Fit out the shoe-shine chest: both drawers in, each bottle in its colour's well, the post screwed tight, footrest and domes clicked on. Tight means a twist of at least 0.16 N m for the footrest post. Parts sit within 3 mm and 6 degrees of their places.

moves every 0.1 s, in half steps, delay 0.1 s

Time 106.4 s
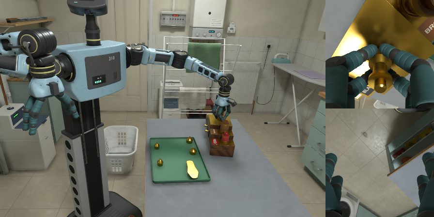C524 R421580400500600500561500579111t519434631i519566631m481566631r481434631e348537418 L587644544500600500414500449001t521506630i519489631m481492629r481511630e525571585

hold
hold
hold
Lt499496498
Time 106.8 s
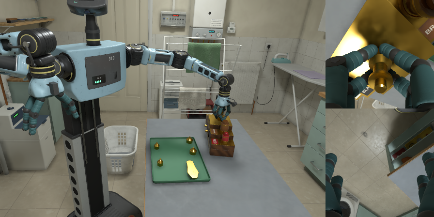C524 R421580400500600500561500579111t519434631i519566631m481566631r481434631e348537418 L587644544500600500416500446001t521506629i519490631m481492629r481511630e525572585

Lt499499499i500508496m500504498r500493497
Lt499506500i500499499m500495500r500501499
Lt499512502i500492501m500489502r500508501
Lt499512502i500491501m500488502r500509501
Lt498509501i500492500m500490501r500508501
Lt498503500i500496500r500504500
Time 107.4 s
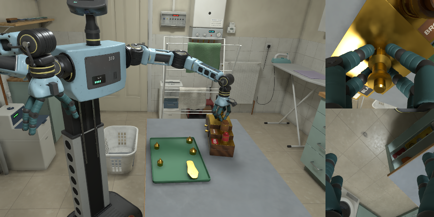C524 R421580399500600500561500579111t519434631i519566631m481566631r481434631e348537418 L587644543500600500416500446020t520518631i519482631m481482631r481518631e525572585

Li500499500m500499500r500501500
hold
hold
Lm500501500
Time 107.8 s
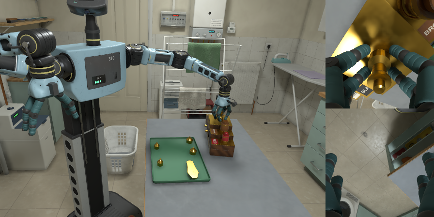C524 R421580399500600500561500579111t519434631i519566631m481566631r481434631e348537418 L587644544500600500416500446024t518520631i519480631m481480631r481520631e525572585

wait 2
L496472502t500511500i500489500m500489500r500511500
L496440502t500522500i500478500m500478500r500522500
L495404498
L488384487500502500500
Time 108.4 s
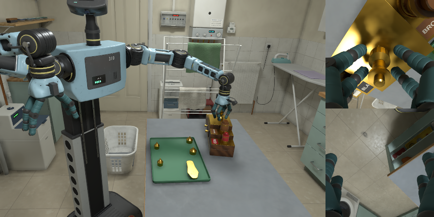C524 R421580399500600500561500579111t519434631i519566631m481566631r481434631e348537418 L587639544500600500416500446052t518535631i519467632m481467631r481533631e525569587

L469402454500508500500
L448438420500514500500
L434480395500520500500
L429510382500522500500
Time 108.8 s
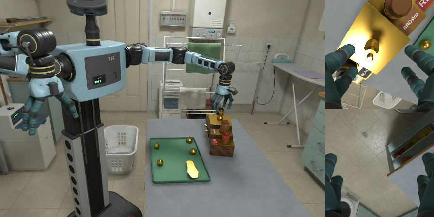C524 R421580400500600500561500579111t519434631i519566631m481566631r481434631e348537418 L582625536500600500413500450067t518542631i519459631m481459631r481541631e525567586

L425532379500522500500
L423544380500522500500
L423552380498522501500e518516437
L424556382498522501500
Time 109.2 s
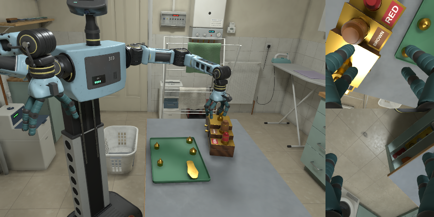C524 R421581399500600500561500579111t519434631i519566631m481566631r481434631e348537418 L571630517501600501408501461067t518542631i519458631m481459631r481541631e528569578

L425558384498520501500
L426560386498520501500
L426560386498520501500
L427562385498522501500
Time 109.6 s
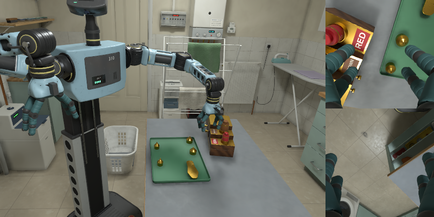C524 R421580399500600500561500579111t519434631i519566631m481566631r481434631e348537418 L560640498500600500404500471067t518542631i519458631m481459631r481541631e530573566

L428564387500520500500
L428566387500520500500
L429572388498520501500
L432574396497520499500
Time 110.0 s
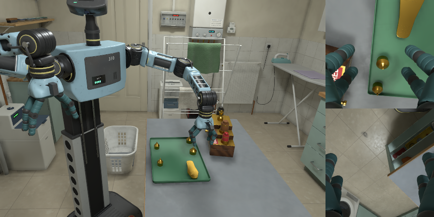C524 R421581399500600500561500579111t519434631i519566631m481566631r481434631e348537418 L549650480500600501402500482067t518542631i519458631m481459631r481541631e528579549

L445570417497516499500
L461560440497512499500
L476542467
hold
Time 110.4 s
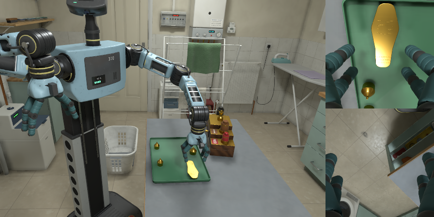C524 R421581399500600500561500579111t519434631i519566631m481566631r481434631e347537418 L541660467500600501400500490067t518542631i519458631m481459631r481541631e524583539

hold
hold
hold
hold
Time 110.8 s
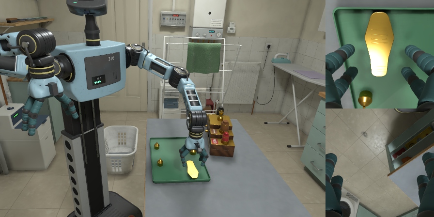C524 R421581399500600500561500579111t519434631i519566631m481566631r481434631e347537418 L539663465500600500400500492067t518542631i519458631m481459631r481541631e523585536

hold
hold
L502500506
hold
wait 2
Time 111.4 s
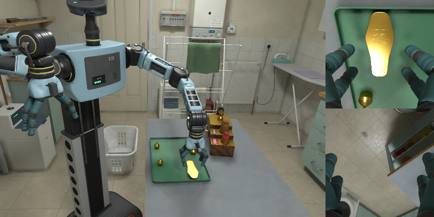C524 R421581399500600500561500579111t519434631i519566631m481566631r481434631e347537418 L540663465500600500400500492067t518542631i519458631m481459631r481541631e523585537

hold
L501518502t500495500i500505500m500505500r500495500
L499538503
L499554503t500495500i500505500m500505500r500495500
L499554503t500495500i500505500m500505500r500495500
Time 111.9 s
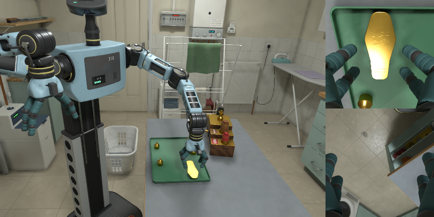C524 R421581399500600500561500579111t519434631i519566631m481566631r481434631e347537418 L540668465500600500400500492059t518537631i519462631m481463631r481537631e522587535

L499540503t500495500i500505500m500505500r500495500
Lt500495500i500505500m500505500r500495500
Lt500495500i500505500m500505500r500495500
Lt500495500i500505500m500505500r500495500
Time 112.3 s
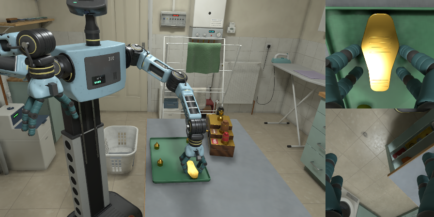C524 R421581399500600500561500579111t519434631i519566631m481566631r481434631e347537418 L540673465500600500400500492049t518532631i519467631m481467631r481533631e520589534

Lt501500500i500501500m500505500r500495500
Lm500505500r500495500
Lt500501500m500505500r500495500
Lm500502500r500495500
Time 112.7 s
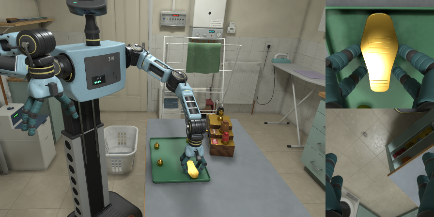C524 R421581399500600500561500579111t519434631i519566631m481566631r481434631e347537418 L540673465500600500400500492048t519532631i519467631m481473631r481527631e520589534

Lt500488497i500518496m500517495r500483495
L500496504t500476492i500536487m500534485r500466485
L503478507500498500500t500468487i500547476m500545474r500455474
L508452514500494500500
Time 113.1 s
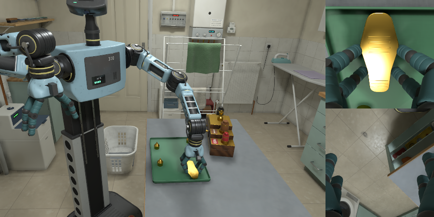C524 R421581399500600500561500579111t519434631i519566631m481566631r481434631e347537418 L540673465500600500400500492043t519529630i519470631m481474631r481525631e520589534

L521428535500484500500r500457475
L533414560500472500500t500471489
L546412581500462500500
L553414593500454500500
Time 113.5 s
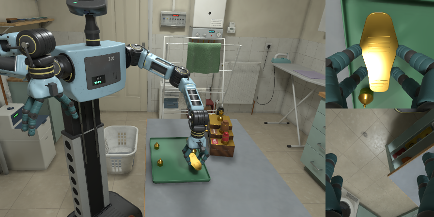C524 R421581399500600500561500579111t519434631i519566631m481566631r481434631e347537418 L544661472500600500402500480042t519528630i519470631m481474631r481524631e526583544

L557422598500452500500
L558426600500450500500
L558432602501450502500
L558434602501450502500
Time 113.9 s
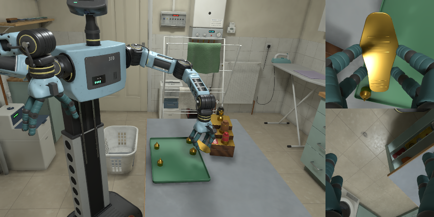C524 R421581399500600500561500579111t519434631i519566631m481566631r481434631e347537418 L552650485501600499409500458042t519528630i519470631m481474631r481524631e529579555

L558438602501450502500
L558440602502450499500
L558442600500450500500
L558444602502450499500
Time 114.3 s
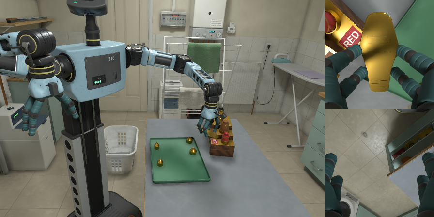C524 R421580399500600500561500579111t519434631i519566631m481566631r481434631e347537418 L563640503500600500426500432042t519528630i519470631m481474631r481524631e529573571

L558446600500452500500
L558446600500452500500
L558448600500452500500
L558450600502450499500
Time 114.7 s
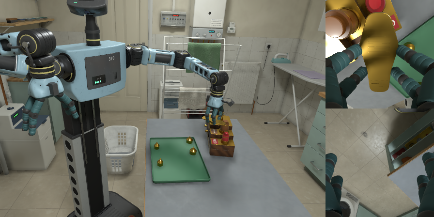C524 R421580399500600500561500579111t519434631i519566631m481566631r481434631e347537418 L571633516500600499444500417042t519528630i519470631m481474631r481524631e528571579

L556454600502450499500
L555458599502450499500
L554468597500452500500
L552480591500456500500
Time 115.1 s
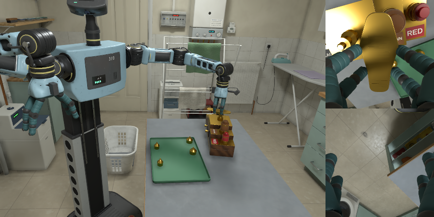C524 R421580399500600500561500579111t519434631i519566631m481566631r481434631e348537418 L581625534500600500472500404042t519528630i519470631m481474631r481524631e525567586

L541500574500464500500
L527514552500474500500
L515516531
hold
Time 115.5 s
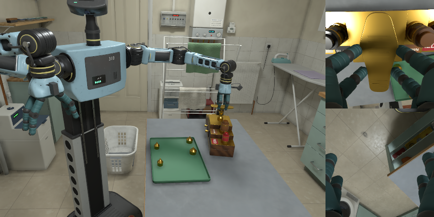C524 R421580400500600500561500579111t519434631i519566631m481566631r481434631e348537418 L587626543499600499488499401042t519528630i519470631m481474631r481524631e525568588

hold
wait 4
L497498499
L497498497
hold
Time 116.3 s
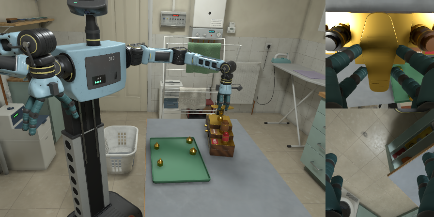C524 R421580399500600500561500579111t519434631i519566631m481566631r481434631e348537418 L588627544500600500489500401042t519528630i519470631m481474631r481524631e525568588

L496496500
hold
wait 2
L497500499
L497506497
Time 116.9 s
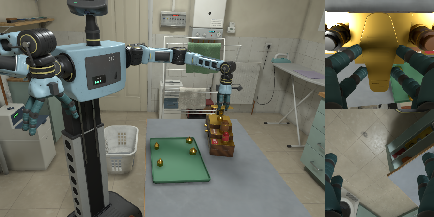C524 R421580399500600500561500579111t519434631i519566631m481566631r481434631e348537418 L587627544500600500489500401042t519528630i519470631m481474631r481524631e524568588

L497516497
L496522500
L496518502
hold
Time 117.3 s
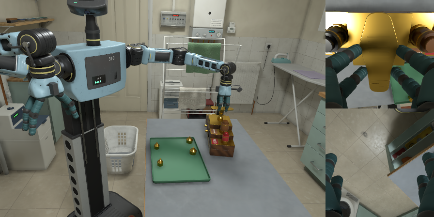C524 R421580399500600500561500579111t519434631i519566631m481566631r481434631e348537418 L587629543500600500489500401042t519528630i519470631m481474631r481524631e525569588

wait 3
L498498501t500478493i500537484m500536483r500466484
Lt500492498i500514497m500513496r500488496
Lt500501500i500499500m500499500r500501500
Lt500503500i500497500m500497500r500503500
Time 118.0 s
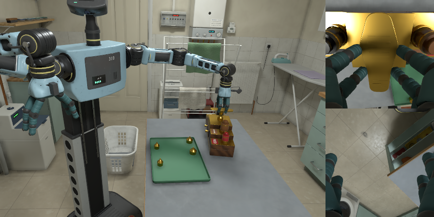C524 R421580399500600500561500579111t519434631i519566631m481566631r481434631e348537418 L587631544500600500489500401044t519529630i519469631m481474631r481525631e525569588

Lt500504500i500495500m500495500r500504500
Lt500509501i500492500m500489500r500513500
Lt500507501i500494500r500511500
Lt500504501i500498500m500494500
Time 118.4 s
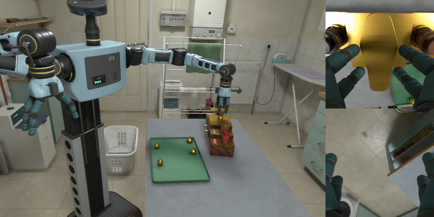C524 R421580399500600500561500579111t519434631i519566631m481566631r481434631e348537418 L587631544500600500489500401058t519536631i519462631m481466631r481533631e525569588

Lr500503500
hold
L496496502
L496482502
L498468505
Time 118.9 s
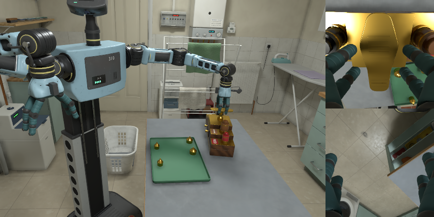C524 R421580399500600500561500579111t519434631i519566631m481566631r481434631e348537418 L587630544500600500489500401061t519538631i519462631m481462631r481538631e525569588

L500468522
L504478542
L505492554
L505498554
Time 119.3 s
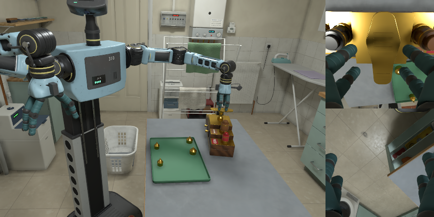C524 R421581399500600500561500579111t519434631i519566631m481566631r481434631e348537418 L588626547500600500489500401061t519538631i519462631m481462631r481538631e523567590

L503500540
L501500523502502499500
hold
hold
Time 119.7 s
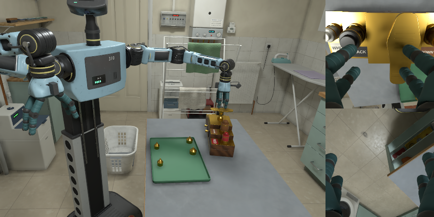C524 R421580400500600500561500579111t519434631i519566631m481566631r481434631e348537418 L588626553500600500489500401061t519538631i519462631m481462631r481538631e522567592

L498498501500500500500
hold
hold
hold
L498502501
